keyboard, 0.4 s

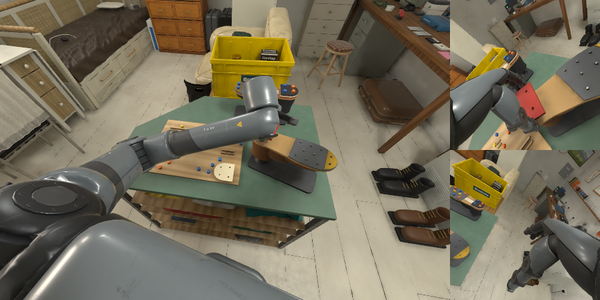R 477 82 229, 0 100 0, 36 0 93, 96, tips 17 -13 122, 29 106 123, 6 107 125, -18 107 121. L 146 430 419, 1 100 0, -49 1 -87, 76, tips 16 -1 124, 28 -94 125, 6 -94 124, -14 -43 56. Base. Head 21 53. Camera 1364, 0 79 61, 100 0 0

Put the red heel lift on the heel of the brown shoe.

L> d2 f2 s1 i1 j1 x15
